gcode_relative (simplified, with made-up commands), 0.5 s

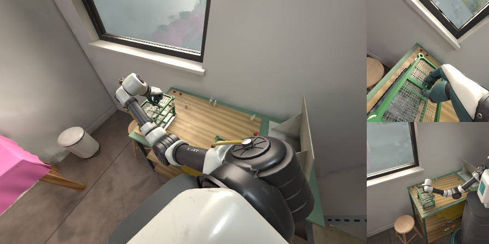R 576 -271 198, -3 0 -100, 39 -92 -1, 6, tips 16 36 125, 24 57 126, 6 57 125, -10 42 57, -22 42 52. Base. Head -40 52. Camera 54 -51 705, 47 -40 -79, -64 -77 1

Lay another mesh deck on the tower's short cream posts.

G91 G1 X-0.2 Y0.0 Z-12.4 A0.0 B0.0 C0.0 S0.0
